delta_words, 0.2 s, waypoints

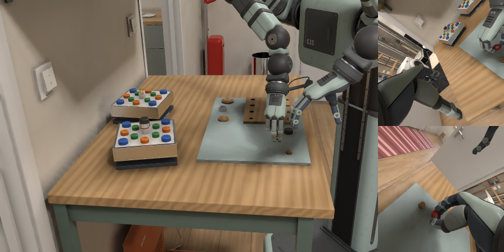R 222 507 1053, 0 100 0, -31 0 -95, 18, tips 13 24 104, 19 54 105, 5 54 106, -8 34 52. L 265 381 857, -1 100 0, 100 1 -4, 81, tips 13 10 103, 18 -89 104, 3 -89 105, -11 -90 102. Base. Camera 563, -2 40 91, 100 5 0

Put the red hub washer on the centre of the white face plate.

R left 37 up 13 away 30 cw 1 close 15t500507498i500495499m500494498r500500499 L left 1 away 1
